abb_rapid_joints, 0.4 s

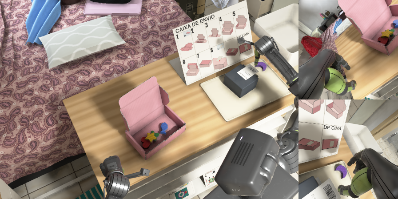R joints 51 71 -32 77 40 -87 56, 479 -644 120, 0 -3 -100, 44 -90 3, 37, tips 15 11 124, 15 82 125, 7 44 74, -10 41 66, -22 39 60. L joints 44 66 -32 133 60 -76 37, 431 229 134, 13 -5 -99, -94 31 -14, 18, tips 15 -24 124, 15 -70 126, 7 -43 74, -10 -40 66, -21 -40 59. Torso joints 333. Base. Camera -99 410 1347, 48 -33 -81, -62 -78 -5
T_ROB_R: MoveAbsJ [51.2,71.3,-32.1,76.8,39.9,-86.7,56.3], vmax, fine, tool0;
T_ROB_R: g_MoveTo 36.6;
T_ROB_R: Set_thumb [15.3,11.1,124.4];
T_ROB_R: Set_index [15.3,81.6,125.3];
T_ROB_R: Set_middle [6.5,43.8,73.7];
T_ROB_R: Set_ring [-10.2,40.6,66.1];
T_ROB_R: Set_little [-21.7,38.7,59.9];
T_ROB_L: MoveAbsJ [44.1,65.7,-31.7,133.2,59.6,-76.4,37.4], vmax, fine, tool0;
T_ROB_L: g_MoveTo 17.7;
T_ROB_L: Set_thumb [15.0,-23.9,124.4];
T_ROB_L: Set_index [15.2,-69.9,125.8];
T_ROB_L: Set_middle [6.7,-43.3,73.9];
T_ROB_L: Set_ring [-9.8,-40.0,66.1];
T_ROB_L: Set_little [-21.4,-39.6,59.1];
Set_torso [332.9];
Set_base [0.0,0.0,0.0];

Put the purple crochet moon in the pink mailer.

T_ROB_R: MoveAbsJ [53.9,66.7,-32.8,60.7,33.7,-80.1,54.1], vmax, fine, tool0;
T_ROB_R: g_MoveTo 36.7;
T_ROB_R: Set_index [15.4,81.7,125.3];
T_ROB_R: Set_middle [6.5,43.8,73.8];
T_ROB_R: Set_little [-21.4,38.6,59.9];
T_ROB_L: MoveAbsJ [44.1,65.7,-31.7,133.2,59.7,-76.4,37.4], vmax, fine, tool0;
T_ROB_L: Set_thumb [14.9,-23.7,124.4];
T_ROB_L: Set_index [15.1,-69.9,125.8];
T_ROB_L: Set_middle [6.6,-43.8,73.7];
T_ROB_L: Set_ring [-9.9,-40.7,65.9];
T_ROB_L: Set_little [-20.8,-39.6,58.3];
Set_base [0.0,-0.1,0.0];
